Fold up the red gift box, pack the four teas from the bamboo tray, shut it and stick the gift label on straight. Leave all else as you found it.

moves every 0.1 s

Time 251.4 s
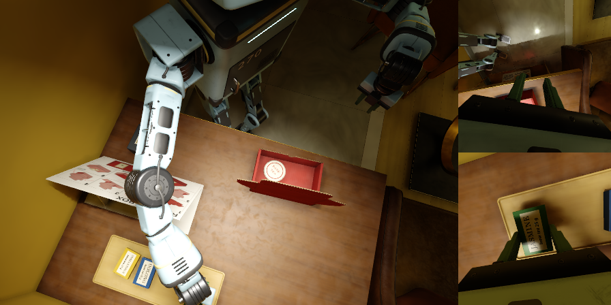C574 R478751201494598479405500531058e454662275 L616711353500600500575500434036e642672424

R501445502500500500500
R502446504498500500500
R503447506497500500500
R504446507497499500500
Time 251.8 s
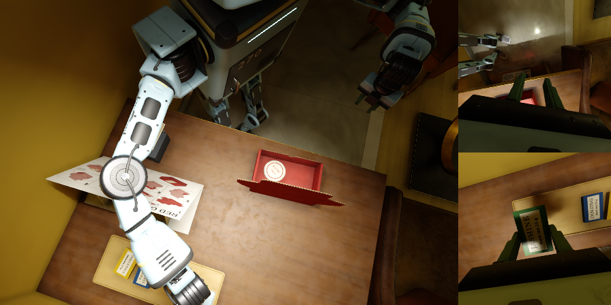C574 R479726203494597476405501530058e443650277 L617711353500600500575500434036e642672424

R505446508498499500500
R505447509498499500500
R506451515498499500500
R508455524498499500500e482486510
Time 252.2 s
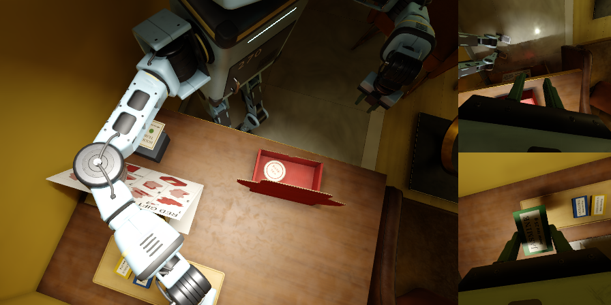C574 R481703208495596473404503528058e435643281 L617711353500600500575500434036e642672424

R511463534
R513473543500499500500
R514482548501499500500
R515491551502499501500
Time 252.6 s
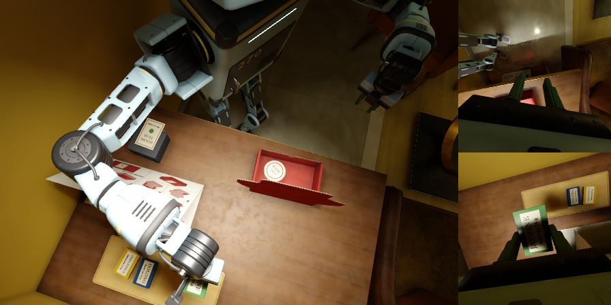C574 R485691223495596471404504527058e426641286 L616711354500600500575500434036e643672424

R516497553503499500500
R517501553503500500500e494499504
R517502553503500500500e499496502
R517501552503499500500
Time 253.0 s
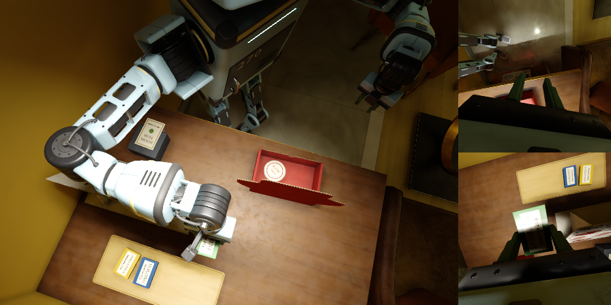C574 R492689249495596473404502526058e423641288 L616711354500600500575500434036e643672424

R517501553503499500500
R517502553503500501500
R517501553503500500500
R518502554503499500500e515485494
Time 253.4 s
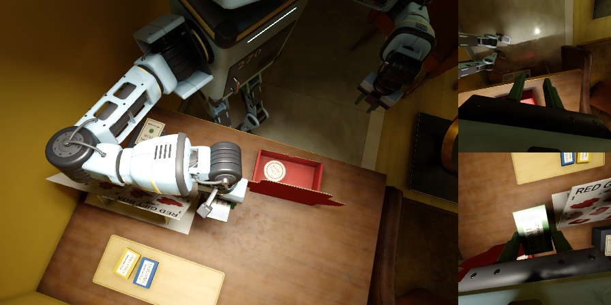C574 R499689272495597476403501526058e425639287 L616711354500600500575500434036e642672424

R520503552503499500500
R524505550503499500500
R530508547
R534512543
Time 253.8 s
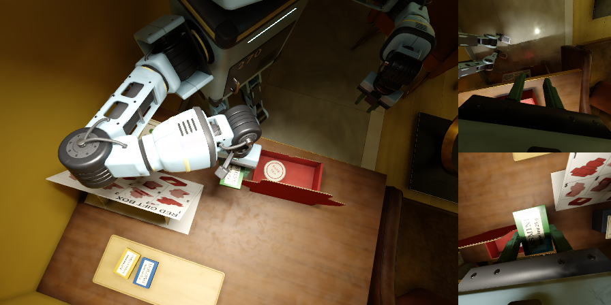C574 R509691294495597478403501525058e439630282 L616711354500600500575500434036e643672424

R537514540502499500500e561479490
R539515538e565482494
R539520534501499500500e567491496
R539529526e564504497
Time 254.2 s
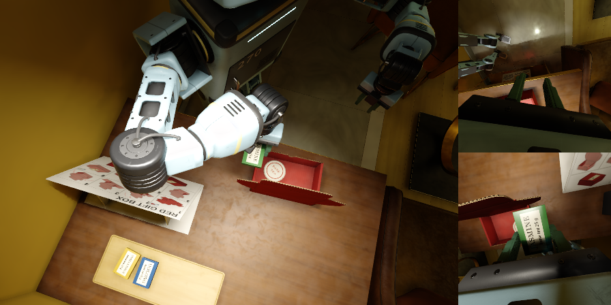C574 R523696308495597478403500524058e467623280 L617711354500600500575500434036e642672424

R536538513501499500500e554515497
R531543500501499499500e539522497
R528548493501499499500e531528496
R527548490501499499500e528530498
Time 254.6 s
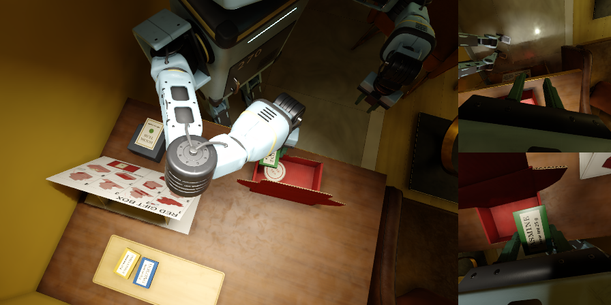C574 R537712312495597478403500523058e486631279 L617711354500600500575500434036e643672424

R529547489e528530500
R533544489501499500500e530529503
R539537490e532526507
R546527492500499499500e535522511
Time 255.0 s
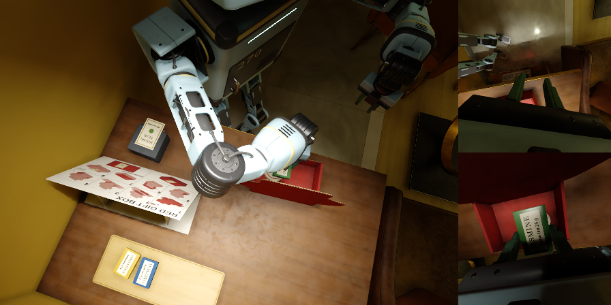C574 R551731307495598479402499521058e500643281 L616711354500600500575500434036e643672424

R547524494e535521514
R543527495
R531523497
R515513500
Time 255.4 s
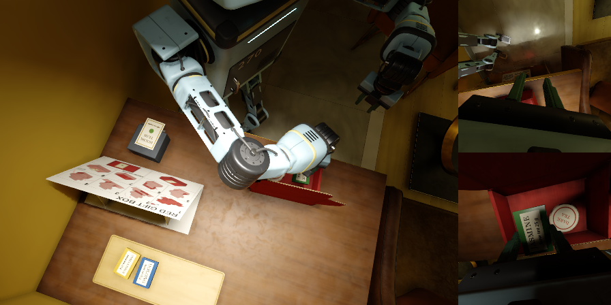C574 R571743304495598479402499521058e513652287 L617711354500600500575500434036e643672424

hold
R500501501
hold
hold
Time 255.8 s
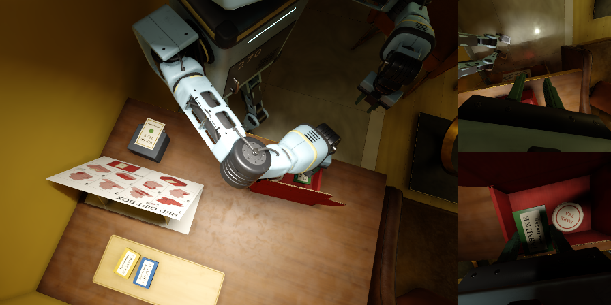C574 R571744304496598479402500521058e513653288 L616711354500600500575500434036e643672424

R500516499
R500532498
R500538498e507524506
R501535498e507521507
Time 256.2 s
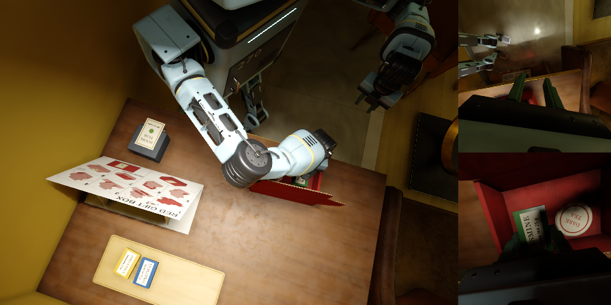C574 R571755304495598479402500521058e515661289 L616711354500600500575500434036e643672424

R501527499
R500517500
R500509500
R500504500500500500515
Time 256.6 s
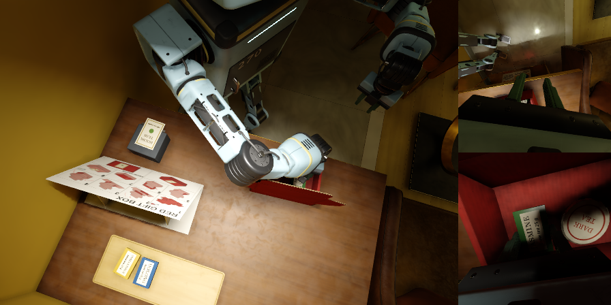C574 R572764303496598479402500521058e516666291 L616711354500600500575500434036e642672424

R500502500500500500510
hold
hold
R500496500
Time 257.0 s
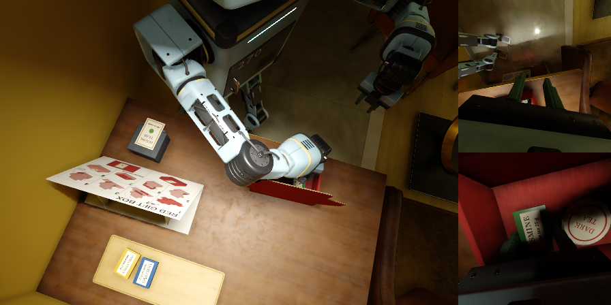C574 R572764303496598479402500521068e516667291 L616711354500600500575500434036e642672424

R500476500
R499455500e493469492
R495447500e490462491
R488451502e485465490
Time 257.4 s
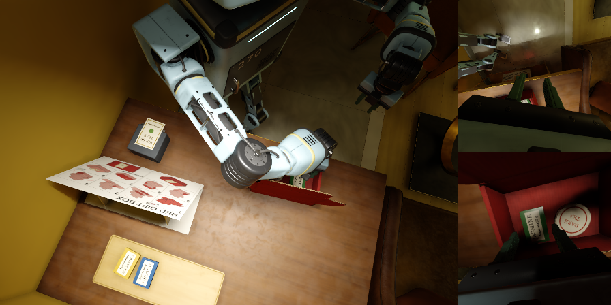C574 R571748303496598479402501521068e513655288 L617711354500600500575500434036e642672424

R471464504
R457475506
R452477507501501501500
R455472509
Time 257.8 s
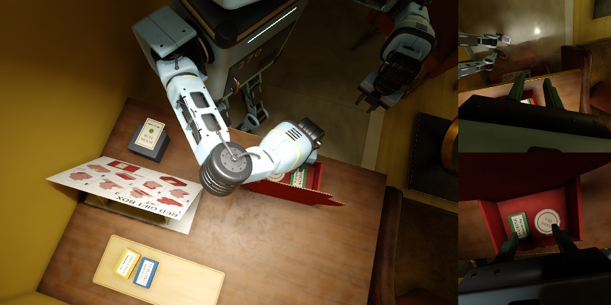C574 R555734306496598479402500521068e500645281 L616711353500600500575500434036e642672424

R462464511e468473493
R469458511e472470498
R473455512e473469500
R473454511501501501500
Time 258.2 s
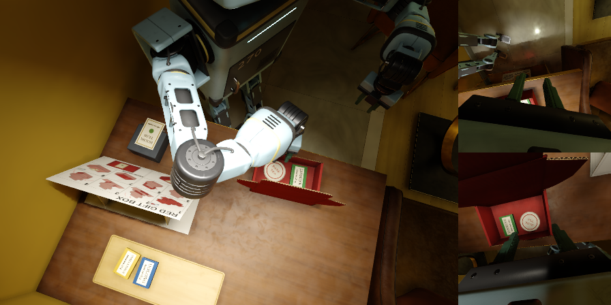C574 R540716310496598479402500521068e486632279 L617711354500600500575500434036e642672424

R472455507
R469457501500501500500
R465466488
R462475475500501501500
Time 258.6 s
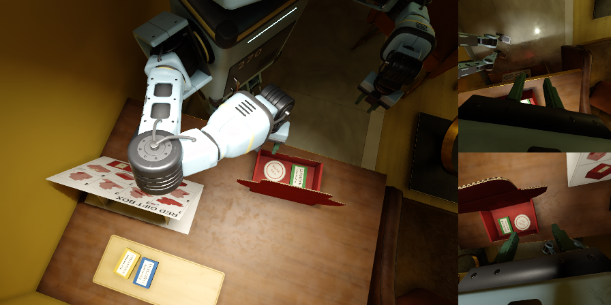C574 R526698310496598480402501522068e467624279 L617711354500600500575500434036e643672424

R462482467e438506506
R463486463500501501500e439512509
R465489460e444519511
R467491457500501501500e450521513
